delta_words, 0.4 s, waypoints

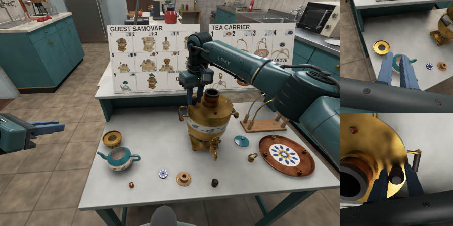R 94 354 494, 2 100 -1, -93 1 -38, 30. L -306 298 299, 36 58 73, 90 0 -44, 14. Base. Camera 1346, 0 64 76, 100 0 0

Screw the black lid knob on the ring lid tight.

R left 1 up 1 tipaway 0 close 12 L right 0 tipaway 0 B500500500
